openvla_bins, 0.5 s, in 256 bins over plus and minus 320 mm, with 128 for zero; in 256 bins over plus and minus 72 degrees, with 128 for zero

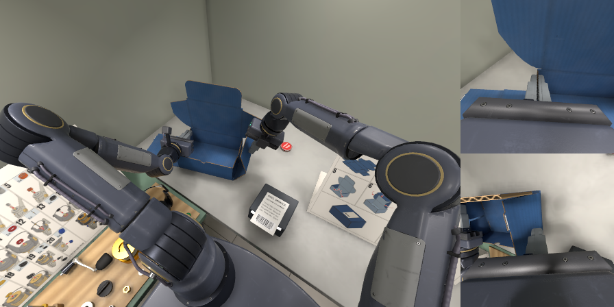R 78 -14 707, -33 50 80, 90 42 11, 0. L -170 -81 813, 25 -54 80, 96 21 -16, 2. Base. Head 33 52. Camera 666, 0 -62 -79

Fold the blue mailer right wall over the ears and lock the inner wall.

125 124 129 128 129 129 93 128 128 128 128 128 128 0 128 128 128 128 128
